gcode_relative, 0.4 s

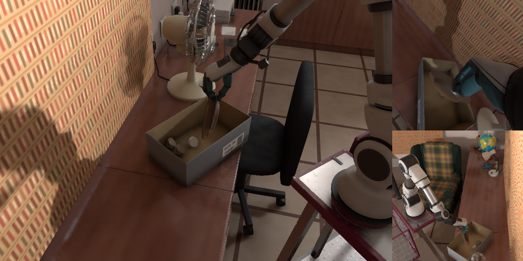R 421 -572 951, 5 -3 -100, 92 -39 6, 0, tips 16 37 123, 21 51 124, 6 49 124, -12 49 121. Camera 924 116 1585, -40 -62 -67, -85 52 1

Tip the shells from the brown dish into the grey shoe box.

G91 G1 X6.3 Y-5.6 Z3.3 A2.6 B3.4 C0.2 S0.0
